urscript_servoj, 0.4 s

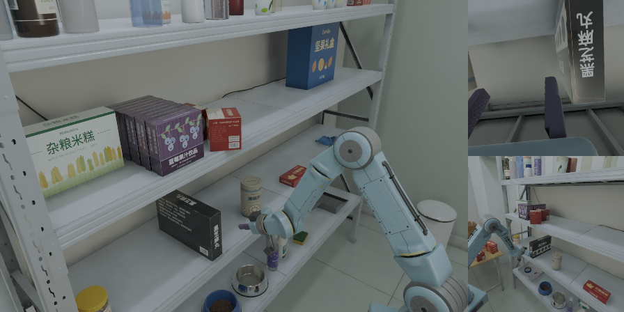R joints 34 35 17 123 20 -46 -7, 612 -205 137, 83 -31 -47, 31 95 -7, 72. Torso joints 588. Base. Camera 335 718 869, 28 -86 -43, -95 -31 -2
servoj([0.5860, 0.6065, 0.2951, 2.1542, 0.3539, -0.8075, -0.1202])
rq_move(0)
set_torso([0.588])
set_base([0.000, 0.000, 0.0000])

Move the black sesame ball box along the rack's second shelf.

servoj([0.4587, 0.7526, 0.3399, 2.1278, 0.6016, -1.3540, 0.0708])
